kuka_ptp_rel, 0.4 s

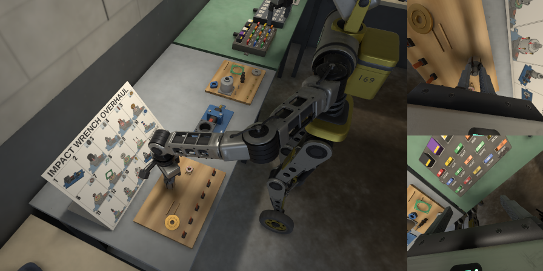R joints 104 93 -101 115 -89 93 -128, 329 -431 189, 0 0 -100, -50 -87 0, 110. L joints 79 70 -98 64 -85 72 -126, 439 545 65, 0 0 -100, 86 -50 0, 20. Torso joints 481. Base. Camera 131 927 911, 25 -56 -79, -91 -41 0

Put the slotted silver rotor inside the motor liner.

L: PTP_REL {A1 2.18, A2 -0.11, A3 -3.26, A4 0.02, A5 1.24, A6 -0.74, A7 -0.08}
L: GRIP(6.5)
